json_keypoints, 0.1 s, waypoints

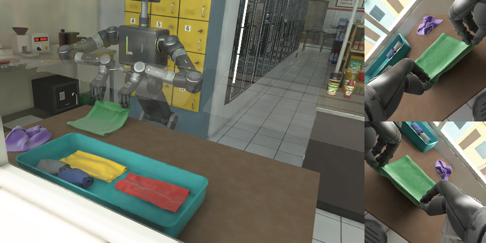R 358 -31 904, 0 0 -100, 98 18 0, 0, tips 16 37 125, 22 51 126, 7 51 125, -13 47 122, -28 49 109. L 357 138 902, 0 0 -100, -98 18 0, 1, tips 16 -36 125, 21 -52 126, 5 -53 125, -12 -47 122, -27 -49 109. Base. Camera 1587 1092 1463, -83 -40 -38, -46 88 9
{"right": {"points": [357.7, -30.7, 1023.9, 348.1, -32.5, 903.8, 367.8, -28.8, 903.9], "thumb": [16.1, 37.1, 125.0], "index": [21.8, 50.8, 125.8], "middle": [6.5, 51.0, 125.5], "ring": [-12.6, 47.0, 121.9], "little": [-28.0, 49.0, 108.8]}, "left": {"points": [357.3, 137.9, 1021.9, 346.5, 140.1, 901.9, 367.4, 136.2, 901.8], "thumb": [16.0, -36.1, 124.8], "index": [21.2, -51.7, 126.0], "middle": [4.7, -52.9, 125.3], "ring": [-12.5, -47.3, 122.0], "little": [-27.3, -49.1, 109.1]}, "base": [0.0, 0.0, 0.000]}

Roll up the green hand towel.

{"right": {"points": [370.4, -29.7, 1045.3, 361.6, -31.9, 925.3, 381.3, -28.3, 925.4], "thumb": [19.6, 75.1, 104.9], "index": [18.6, 29.5, 115.7], "middle": [4.9, 41.0, 120.0], "ring": [-12.6, 47.7, 121.9], "little": [-27.1, 49.9, 108.7]}, "left": {"points": [370.1, 138.5, 1043.8, 360.9, 140.2, 923.8, 380.6, 136.5, 923.9], "thumb": [19.4, -73.7, 105.1], "index": [18.9, -29.7, 115.7], "middle": [5.0, -42.5, 119.9], "ring": [-12.4, -47.9, 121.9], "little": [-28.0, -48.5, 109.0]}, "base": [0.3, 0.1, 0.000]}
